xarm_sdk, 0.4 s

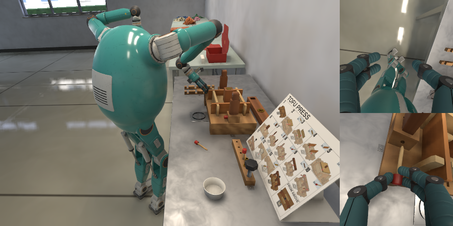R 392 -197 840, 29 -62 -73, -57 -72 39, 9, tips 0 -13 145, 12 11 145, -12 14 147. L 310 330 1068, 1 0 -100, 71 -70 0, 56, tips 0 37 146, 12 -36 147, -12 -36 146. Base. Camera -663 -904 1418, 61 61 -51, 68 -73 -5
right.set_servo_cartesian([391.5, -197.1, 840.3, 152.1, -34.4, -21.7])
right.set_gripper_position(59)
right.move_thumb(0.0, -13.4, 145.5)
right.move_index(11.5, 10.6, 145.4)
right.move_middle(-11.5, 14.5, 146.5)
left.set_servo_cartesian([309.9, 330.1, 1067.6, 179.8, -0.3, 45.4])
left.set_gripper_position(377)
left.move_thumb(0.0, 36.9, 145.6)
left.move_index(11.5, -35.9, 146.8)
left.move_middle(-11.5, -36.1, 146.4)
base.move(0.0, 0.0, 0.0)

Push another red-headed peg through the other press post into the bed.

right.set_servo_cartesian([399.8, -204.8, 839.9, 151.9, -34.0, -20.6])
right.set_gripper_position(0)
right.move_thumb(0.0, -9.4, 144.1)
right.move_index(11.5, 9.7, 145.2)
right.move_middle(-11.5, 8.0, 144.5)
left.set_servo_cartesian([310.0, 330.1, 1067.6, 179.8, -0.3, 45.4])
left.set_gripper_position(379)
left.move_thumb(0.0, 37.8, 145.6)
left.move_index(11.5, -36.0, 146.8)
left.move_middle(-11.5, -35.8, 146.4)
